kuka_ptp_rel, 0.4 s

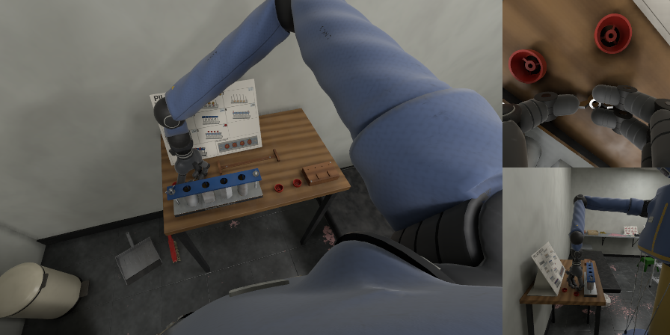R joints 96 15 -126 103 -55 -3 -126, 679 -4 6, 1 1 -100, 53 -85 0, 14, tips 0 -20 158, 15 16 159, -15 17 160. Torso joints 824. Head -22 53. Camera 126 -32 780, 55 -23 -81, -38 -92 0

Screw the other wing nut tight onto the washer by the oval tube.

PTP_REL {A1 -0.53, A2 1.51, A3 0.81, A4 -0.57, A5 -0.81, A6 0.01, A7 -13.75}
GRIP(12.7)
SET_index({index_x 0.0, index_y 0.1, index_z 1.0})
SET_middle({middle_x 0.0, middle_y -1.3, middle_z 0.0})
